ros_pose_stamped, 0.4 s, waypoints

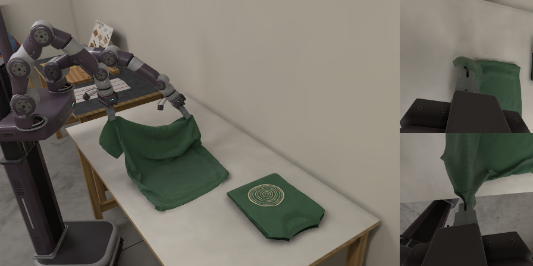R 387 -88 314, 3 3 -100, 64 -77 -1, 3. L 710 136 191, 50 0 -87, 39 -89 22, 3. Base. Camera 910 -1681 1137, -7 86 -50, 100 4 -6
right_pose: {position: {x: 0.3871, y: -0.0880, z: 0.3140}, orientation: {x: -0.940, y: -0.339, z: -0.019, w: 0.011}}
right_gripper: {position: 0.0034}
left_pose: {position: {x: 0.7097, y: 0.1359, z: 0.1906}, orientation: {x: 0.940, y: 0.223, z: 0.251, w: 0.057}}
left_gripper: {position: 0.0030}
base: {forward: 0.0000, left: 0.0000, turn_left: 0.000}

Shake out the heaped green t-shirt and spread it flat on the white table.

right_pose: {position: {x: 0.3889, y: -0.0918, z: 0.3143}, orientation: {x: -0.940, y: -0.340, z: -0.019, w: 0.011}}
right_gripper: {position: 0.0056}
left_pose: {position: {x: 0.7120, y: 0.1324, z: 0.1910}, orientation: {x: 0.940, y: 0.224, z: 0.251, w: 0.057}}
left_gripper: {position: 0.0026}
base: {forward: -0.0025, left: 0.0040, turn_left: 0.000}
